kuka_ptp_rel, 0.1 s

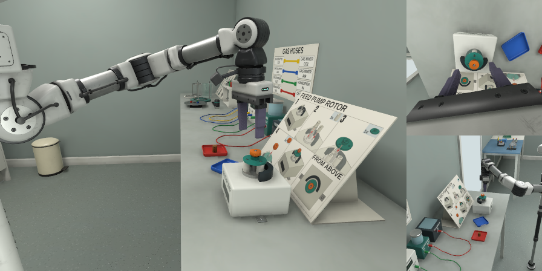R joints 7 103 77 90 80 100 120, 568 -438 211, 5 -5 -100, 63 78 -1, 66. Torso joints 629. Camera 4 -609 382, 83 46 -31, 48 -88 1

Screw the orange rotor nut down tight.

PTP_REL {A1 -2.01, A2 0.32, A3 -1.07, A4 3.38, A5 0.27, A6 -1.23, A7 -4.40}
GRIP(91.4)
